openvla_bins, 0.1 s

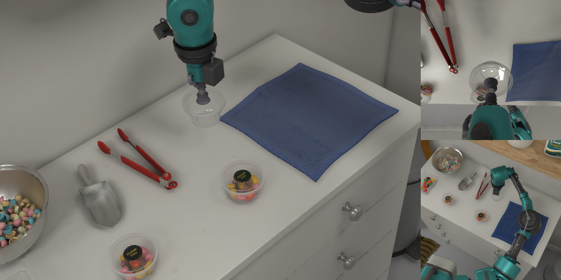R -11 -69 947, 10 73 68, 57 -60 56, 0. Camera 1484, -10 -73 -68

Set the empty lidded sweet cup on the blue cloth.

134 126 130 128 128 128 0
